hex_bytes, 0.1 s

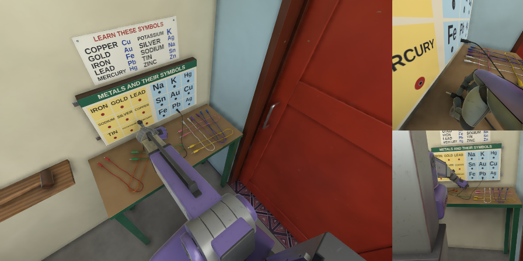R -238 836 718, -34 85 40, 83 7 56, 0, tips 18 37 104, 20 58 103, 7 32 71, -8 29 66, -17 31 57. Base. Camera 855, 0 74 67, 100 0 0

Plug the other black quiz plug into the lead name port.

79D7F8789800800800FF7800800800800800800800800800800800800800800800800800800
